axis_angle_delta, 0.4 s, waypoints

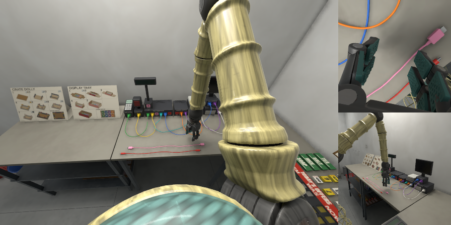R 511 -424 75, 1 -5 -100, -100 -5 -1, 60. Base. Head -27 42. Camera 125 -38 762, 66 -34 -67, -46 -89 0

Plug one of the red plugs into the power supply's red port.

position: -8.8 2.2 -0.8; rotation: 0.02 0.03 -1.00 25.5; gripper: 6.0
base: 0.0 0.0 0.0
